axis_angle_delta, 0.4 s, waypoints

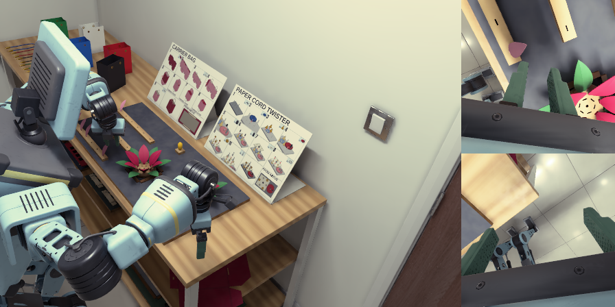R 421 -471 207, 0 0 -100, -35 -94 0, 110. L 435 163 106, 17 27 -95, 86 -51 1, 26. Base. Camera 14 -1089 1062, 50 62 -61, 82 -57 9

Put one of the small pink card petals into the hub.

right position: 0.0 0.0 0.0; rotation: -0.84 -0.53 0.12 0.1
left position: -0.9 3.3 -0.7; rotation: 0.07 -0.09 -0.99 46.7
